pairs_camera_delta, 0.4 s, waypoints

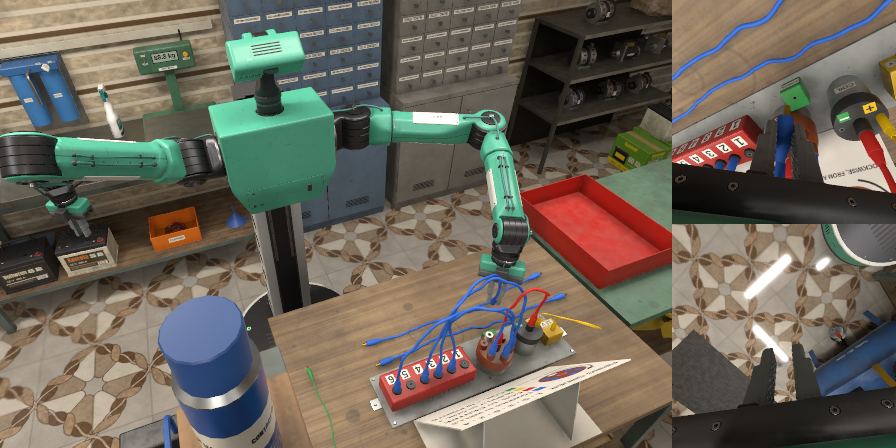R -785 25 1377, 4 76 65, 99 8 -15, 17. L 437 206 1226, -5 90 44, 94 19 -27, 15. Base. Camera 1128, -3 -76 -65

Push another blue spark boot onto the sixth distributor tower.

R: position x=+0 y=+0 z=+0 | L: position x=-29 y=+36 z=-57 rotation rx=-23.6 ry=-9.8 rz=+0.5 grip=-15 | base forward=+0 left=+0 turn_left=+0.0
